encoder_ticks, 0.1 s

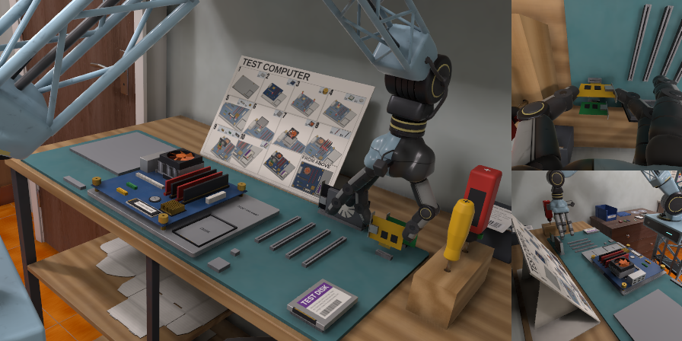R joints 27 40 28 89 -22 56 -95, 791 -104 82, 1 0 -100, -22 97 0, 60, tips 0 -43 175, 30 103 173, 0 40 178, -30 100 174. Torso joints 464. Base. Camera 79 -598 514, 57 72 -39, 80 -59 8
2357,2507,2372,3056,1802,2685,962,60,0,-43,175,30,103,173,0,40,178,-30,100,174,464,0,0,2048

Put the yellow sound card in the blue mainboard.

2351,2478,2378,3083,1812,2692,976,46,0,-12,166,30,100,174,0,-5,161,-30,97,175,464,0,0,2048
